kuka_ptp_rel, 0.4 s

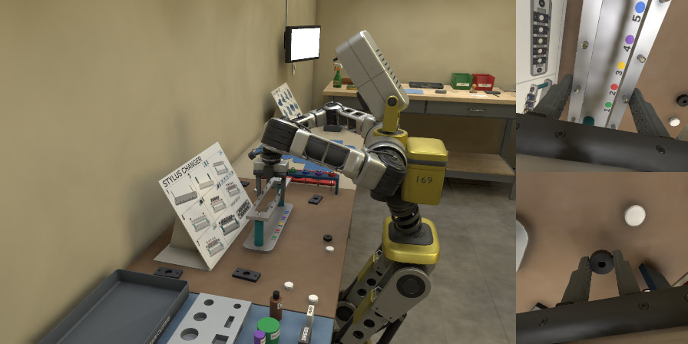R joints 95 49 -106 93 92 -78 -1, 477 -250 47, 0 0 -100, 71 -71 0, 29. L joints 112 17 -111 99 -71 74 -14, 410 28 124, 0 1 -100, -100 -1 0, 72. Torso joints 402. Base. Camera 87 1332 707, 26 -90 -35, -96 -27 0

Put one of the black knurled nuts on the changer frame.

R: PTP_REL {A1 -0.03, A2 -0.06, A3 0.00, A4 -0.11, A5 0.03, A6 0.00, A7 -0.05}
R: GRIP(0.0)
L: PTP_REL {A1 -0.65, A2 -0.12, A3 -0.39, A4 -0.07, A5 -0.62, A6 -0.54, A7 0.10}
L: GRIP(61.6)
